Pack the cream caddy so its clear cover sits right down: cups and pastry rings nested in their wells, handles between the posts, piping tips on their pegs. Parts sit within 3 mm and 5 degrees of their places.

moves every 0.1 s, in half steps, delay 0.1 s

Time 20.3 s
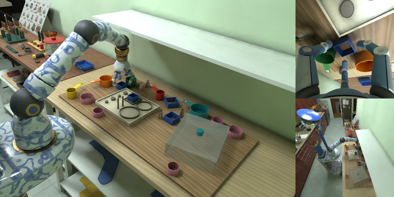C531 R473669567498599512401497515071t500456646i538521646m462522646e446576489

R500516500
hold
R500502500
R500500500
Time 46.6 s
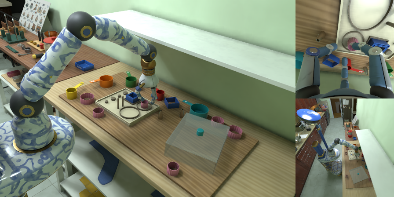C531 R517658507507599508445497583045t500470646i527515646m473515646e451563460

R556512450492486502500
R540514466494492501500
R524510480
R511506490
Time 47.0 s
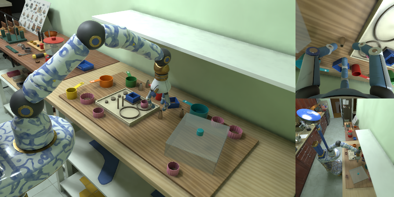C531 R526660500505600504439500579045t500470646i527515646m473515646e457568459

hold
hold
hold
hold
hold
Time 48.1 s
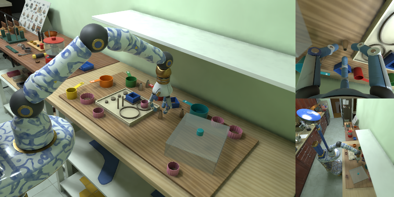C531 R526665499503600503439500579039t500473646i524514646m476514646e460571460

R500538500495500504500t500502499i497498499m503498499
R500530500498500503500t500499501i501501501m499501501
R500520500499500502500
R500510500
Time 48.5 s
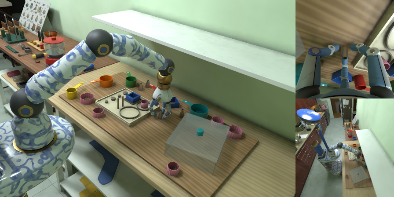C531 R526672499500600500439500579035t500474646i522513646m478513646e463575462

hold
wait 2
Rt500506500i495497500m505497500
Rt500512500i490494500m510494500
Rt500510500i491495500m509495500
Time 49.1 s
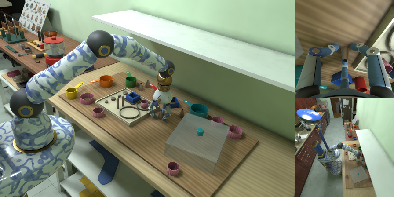C531 R526673499500600500439500579027t500479647i519511647m481511647e463575462

Rt500504498i494496497m506496497
Rt500507497i490494495m510494495
Rt500509496i488493494m512493494
R500494500t500509496i489495495m511494495
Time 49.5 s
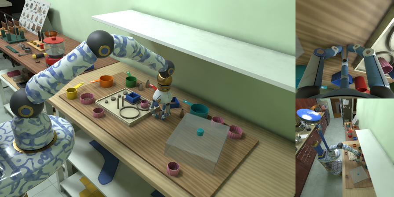C531 R526673499500600500439500579017t500484646i515508646m486508646e463575462

R500484500
R491468504500498500500
R473456509500496500500
R450448516500494500500
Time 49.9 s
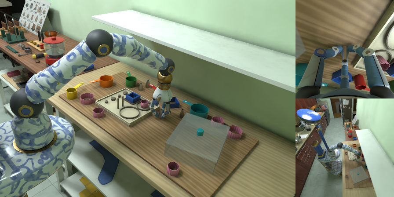C531 R524667500500600500438500579016t500484646i515508646m486508646e460572461

R428446522500492500500
R413446527500488500500
R407452530500486500500
R403458532500486500500
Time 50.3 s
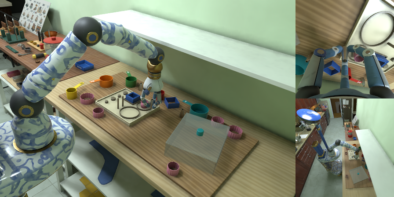C531 R507657505501600500432501574016t500484646i514508646m486508646e448560460

R401464531499488502500
R398470532499488502500
R398478532499486502500
R396488535499486502500
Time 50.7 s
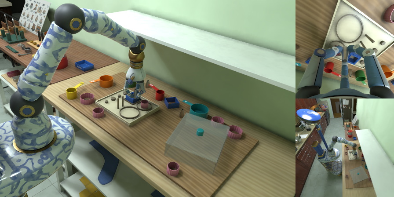C531 R487650512502600500426501567016t500484646i514508646m486508646e435552459

R396502535499486502500
R402520534499488502500
R408538528501488503500
R424550524501490503500m510493495
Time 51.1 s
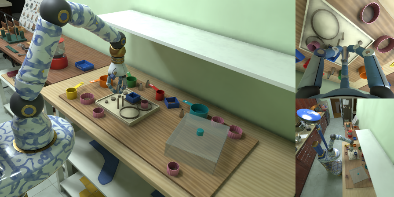C531 R468653518501600500421501561016t500484646i514508646m486508646e427549461

R445552518501492503500
R465546511
R483534504
R494520501
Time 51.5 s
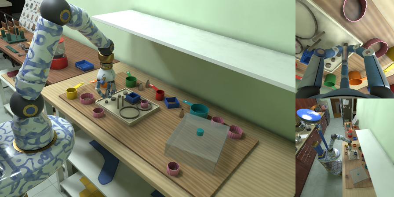C531 R458663521500600500418500557016t500484646i514508646m486508647e428551464

R500508500
hold
hold
hold
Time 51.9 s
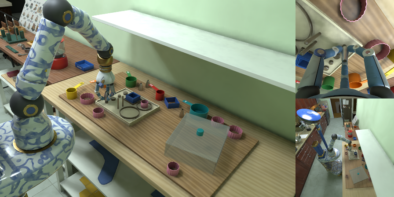C531 R458665521500600500418500557016t500484646i514508646m486508647e429551465

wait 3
R502502501
R502504504
R502504504501500498500
R501502503
R499504502503500499500
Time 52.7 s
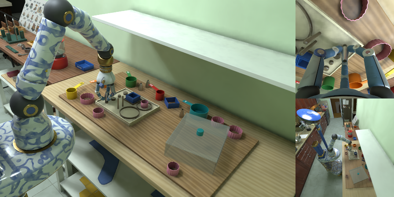C531 R458666522501600501418500557016t500484646i514508646m486508647e429552465

R500508500
R500508500
R500508500
R500510500
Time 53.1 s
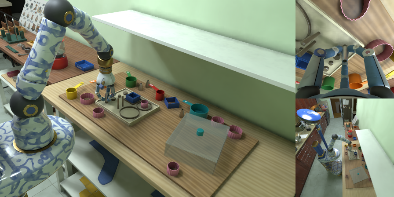C531 R458667522501600502418500557016t500484646i514508646m486508647e430552466

R500514500
R500512500
R500508500
Ri490493495m510493494
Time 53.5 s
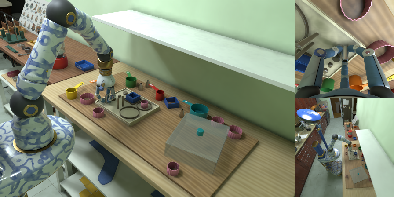C531 R458670522501600502418500557016t500484646i514508646m486508647e431553467

hold
hold
R500500500t500504499i495497498m505496498
R500502500t500501500i500501500m500500501
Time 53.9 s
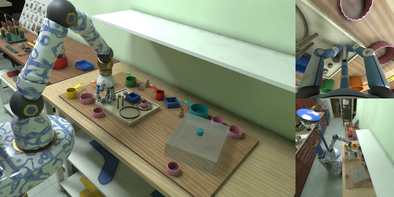C531 R458670522501600502418500557016t500484646i515507646m486508646e431553467

Rt500499500i500501500m499501500
Ri501501500m499501500
Rt500498499i501501499m498501499
R501498498t500497500i502502500m497501500
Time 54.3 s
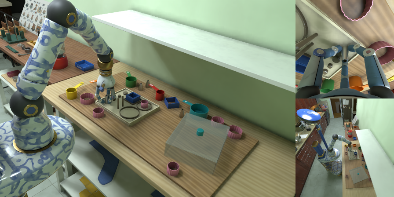C531 R458670522501600502418500557021t500482646i516509647m484509647e431553467

R501488498t500495500i504503500m496502500
R500474500
R500456500
R500446500t500499500m499501500
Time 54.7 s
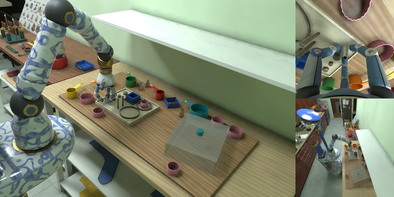C531 R458665522501600502418500557029t500477646i520512647m480511647e429551465

R500454500
R501468503
R502486501
hold
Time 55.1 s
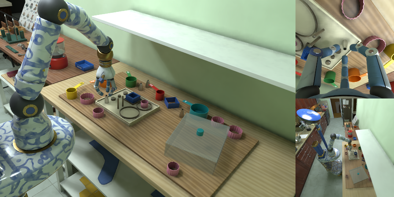C531 R458658522501600502418500557030t500477646i520512647m480512647e426549462

hold
hold
R503492507t500494500i505503500m495503500
R508484517501498498500t500493500i506503500m494503500
R521476534505498496500
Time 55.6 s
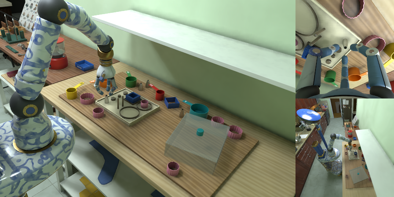C531 R459656525501600502417500556041t500471646i524514647m476514647e426550463

R536474548510500495500
R554480561517500492500
R565490570522498488500
R570502573524498484500
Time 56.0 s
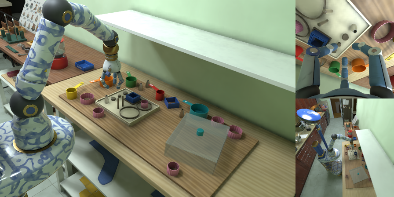C531 R471652538508599514417499556044t500470646i526515647m474515647e430552466

R573508573527498483500
R574514571527498483500
R575516569527498483500
R573518568524498484500
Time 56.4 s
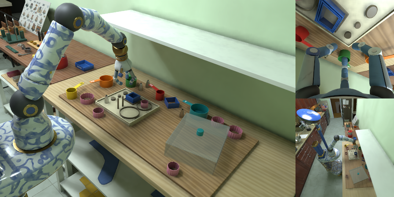C531 R484655551517594529416498554044t500470646i526515647m474515647e438558471

R571518564520500486500
R562516557515500491500
R549512546511500493500
R532508532
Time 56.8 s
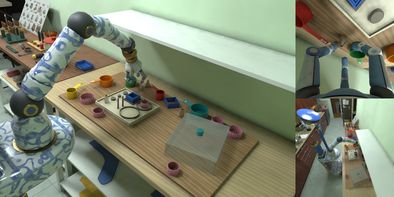C531 R498658563522590538416498554044t500470646i526515647m474515647e446566477

R520504521
R510502511
hold
hold
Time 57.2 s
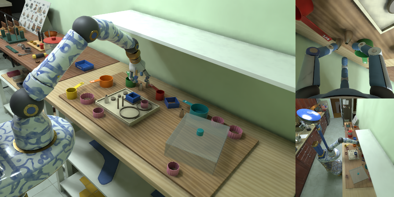C531 R500658566523589540416498554044t500470646i526515647m474515647e447568479

hold
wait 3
R501506498
R501514498496500502500
R500526500491500506500
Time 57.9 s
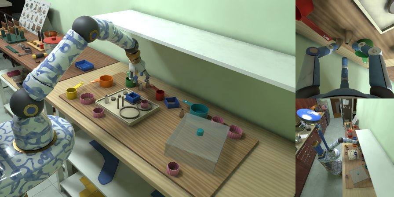C531 R500659566523589539416498554044t500470646i526515647m474515647e448569479

R502532501487498511500
R502538501483498516500
R502536501481498516500
R501534503481500516500
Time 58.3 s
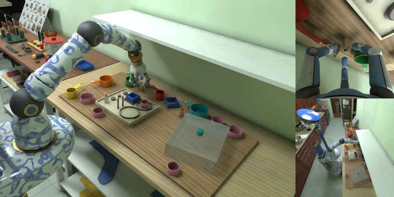C531 R500667566514595528415496553044t500470646i526515647m474515647e452577484

R501528503484500514500
R503522502489500510500
R504514500
R500508500497500501500
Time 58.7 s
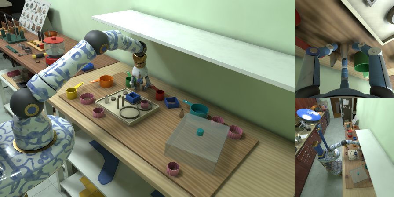C531 R501672566506598520416494553044t500470646i526515647m474515647e455585489

R500502500
hold
hold
Rt500502500i497499500m503499500
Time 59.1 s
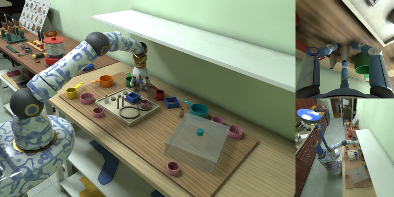C531 R501672566507598520416495553043t500470646i526515647m474515647e455585489

Rt500508500i493496500m508496500
Rt500511500i490494500m511494500
Rt500504500i498499499m502499499
Rt500504498i494496497m506496497
Rt500506497i490494495m510494495
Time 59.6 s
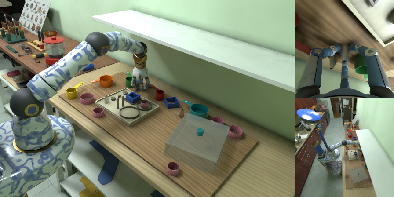C531 R501672566507598520416495553027t500479646i519511646m481511646e455585489

R500498500t500508497i488493495m512493495
R498490499i490495496
R496482495m510495496
R486476484504506498500
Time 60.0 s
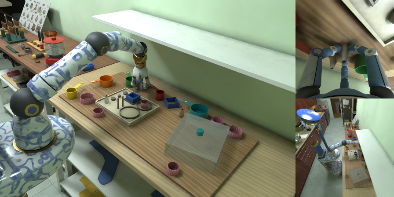C531 R501671566507598520416495553023t500480646i517510645m483509646e455584488

R473472472508510495500i490495496
R456464454508516495500
R445460440507518497500
R434466431503520499500
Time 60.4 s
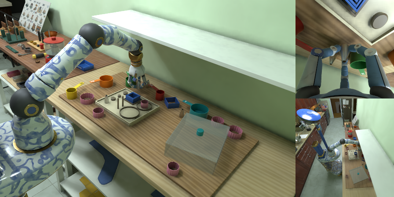C531 R494665559512596524420495560023t500480646i517510646m483509646e447569479

R429476428499518502500
R427486427495516504500
R428494426494516506500
R431500429494514506500
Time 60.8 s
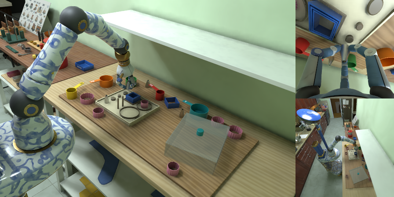C531 R480661544514596522429494570023t500480646i517510646m483509646e435556470

R436504435494512506500
R450506448494510506500
R464510464495508504500
R479512480496504502500
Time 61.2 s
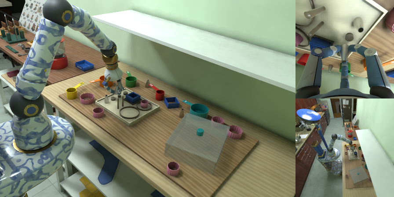C531 R467662531513598518436494576023t500480646i517510646m483509646e427551465

R491514492
hold
R500504500499500502500
hold
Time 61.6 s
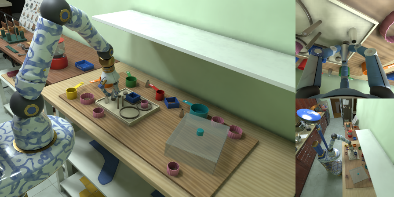C531 R466664530512598517436495577023t500480646i517510646m483509646e427551465

hold
hold
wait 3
R499502502502500501500
R497502501
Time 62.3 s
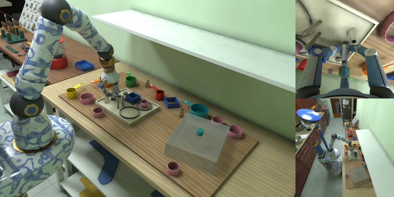C531 R466664530512598517436494577023t500480646i517510646m483509646e427551465

R497502501504500500500
R497504501
R500506500
R500508500
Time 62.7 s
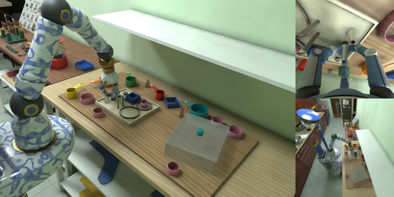C531 R465665530511597519436492577023t500480646i517510646m483509646e428551465

R500508500
R500512500
R500514500
R500512500
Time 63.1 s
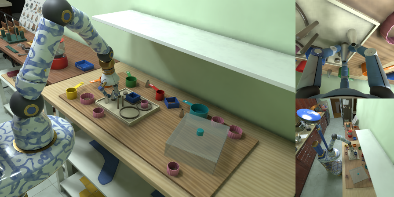C531 R465668530511598519436492577023t500480646i517510646m483509646e429552466

R501506498i491494495
R501502498
hold
R500500500
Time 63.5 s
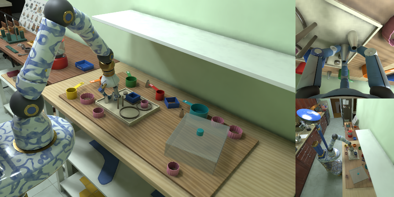C531 R465669530511597519436492577023t500480646i517509645m483509646e429552467

hold
Rt500505498i493496497m508496497
R500500500t500502499i497499499m503499499
R500502500t500499500i501500500m499500500
Rt500499500i501501500m499501500
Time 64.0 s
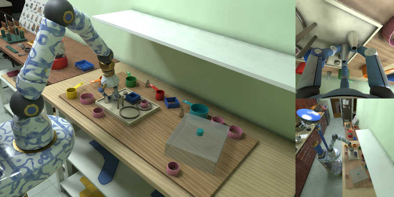C531 R465669530511597519436492577025t500479646i518510646m483510646e429552467

Rt500498500i501501500m498501500
Rt500498500i502501500m498501500
R500498500t500496500i503502500m497502500
R500488500i503502500m496502500
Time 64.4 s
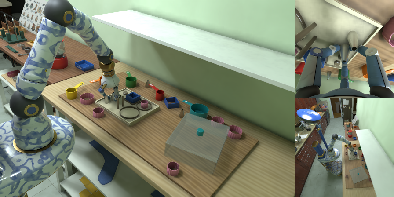C531 R465669530511597519436492577031t500476646i520511646m480511646e429552467

R500476500i503502500m497502500
R506460499t500498500m498502500
R509450496
R511456497500498500500m499501500
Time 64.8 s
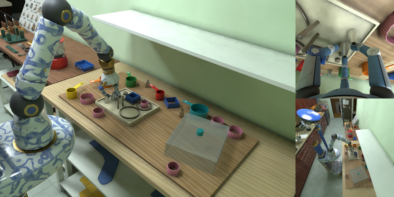C531 R466663530511597519436492577037t500473646i523513646m477513646e426550463

R507470500t500500501i501501501
hold
hold
hold
